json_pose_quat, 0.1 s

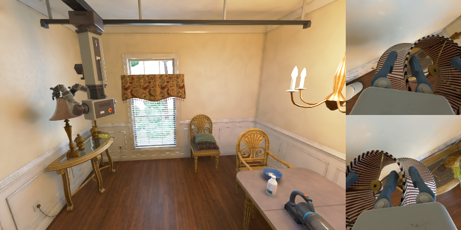R 628 -77 818, 73 13 -67, 16 -99 -1, 23. L 633 74 817, 72 -17 -67, -23 -97 0, 26. Base. Camera -1361 1171 1006, 36 -90 -24, -93 -37 -2
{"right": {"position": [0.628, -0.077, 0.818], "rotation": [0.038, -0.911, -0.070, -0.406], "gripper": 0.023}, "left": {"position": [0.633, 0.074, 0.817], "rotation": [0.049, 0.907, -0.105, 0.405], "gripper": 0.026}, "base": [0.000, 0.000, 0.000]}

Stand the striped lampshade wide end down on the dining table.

{"right": {"gripper": 0.006}, "left": {"gripper": 0.007}}
